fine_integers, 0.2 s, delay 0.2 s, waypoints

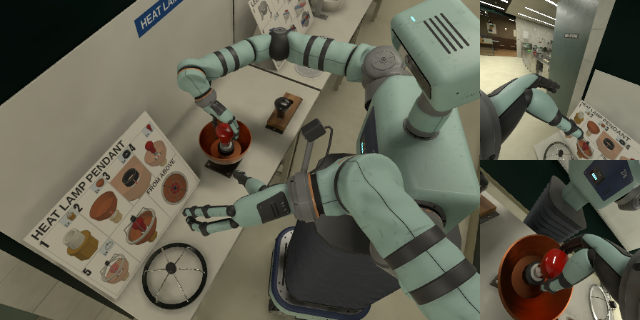R 461 -142 156, 0 0 -100, -89 45 0, 66, tips 13 0 104, 17 79 105, 3 79 105. L 388 262 514, 75 -40 -53, -54 -83 -13, 81, tips 13 10 103, 18 -89 104, 3 -89 105. Base. Camera 320 475 935, 8 -55 -83, -99 -16 0
46111,-14249,15569,16483,-26723,-64,6635,1269,-42,10440,1729,7855,10513,326,7851,10501,38801,26168,51444,24744,-8259,14300,8060,1271,1026,10333,1783,-8898,10428,340,-8947,10526,0,0,0

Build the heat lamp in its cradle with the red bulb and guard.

46152,-14201,15671,25951,-17674,-43,6751,1310,-83,10437,1730,7896,10516,328,7831,10500,38771,26131,51461,24706,-8262,14302,8060,1269,1025,10334,1784,-8896,10429,340,-8945,10527,14,2,11
